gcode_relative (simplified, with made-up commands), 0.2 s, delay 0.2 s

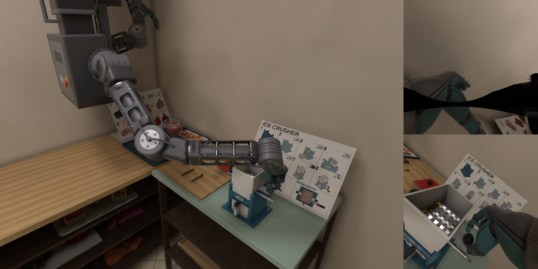R 370 -737 1018, 0 0 -100, 97 22 0, 13, tips 5 28 125, 26 67 125, 7 44 70, -10 41 62. L 532 393 1544, 0 0 -100, -100 0 0, 96, tips 15 12 123, 21 -106 124, 4 -106 125, -13 -107 122. Base. Camera -263 -1113 1551, 57 70 -42, 77 -63 0

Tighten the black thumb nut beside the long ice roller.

T1 G91 G1 X0.0 Y0.0 Z0.0 A0.0 B0.0 C0.0 S0.0
T1 M100 (thumb) 7.8 8.6 -0.6
T1 M100 (index) -5.4 -8.9 -2.2
